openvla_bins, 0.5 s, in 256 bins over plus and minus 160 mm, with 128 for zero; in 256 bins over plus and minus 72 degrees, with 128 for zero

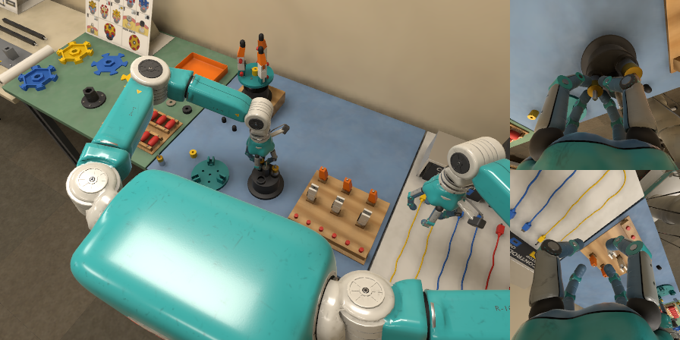R 415 99 781, 2 57 82, -91 -33 25, 46, tips 0 -30 123, 29 0 123, 0 29 123, -29 0 123. L 20 -28 1044, 4 57 82, 96 21 -19, 18, tips 0 16 121, 16 0 122, 0 -16 121, -16 0 121. Base. Camera 932, -2 -57 -82

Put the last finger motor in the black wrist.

128 128 128 128 128 128 94 128 128 128 128 128 128 128 128 128 128 128 128 121 101 90 128 128 129 55 128 132 129 133 128 129 128 124 129 124 128 129 128 128 128
